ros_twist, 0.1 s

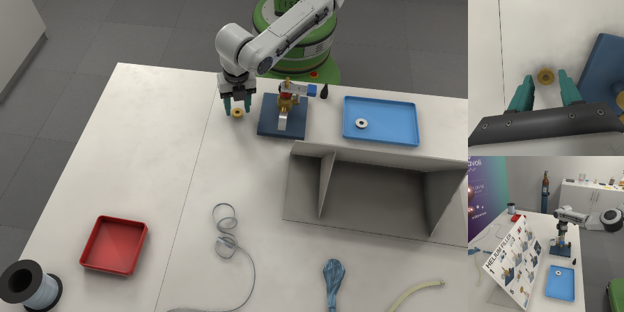R 813 -72 31, 0 0 -100, -41 91 0, 44. Base. Camera 1488 98 829, -54 -15 -83, -22 97 -3

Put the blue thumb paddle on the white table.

twist: {linear: {x: 0.006, y: 0.000, z: 0.002}, angular: {x: -0.05, y: 0.02, z: -1.88}}
gripper: {position: 0.041}
cmd_vel: {linear: {x: 0.000, y: 0.000}, angular: {z: 0.00}}
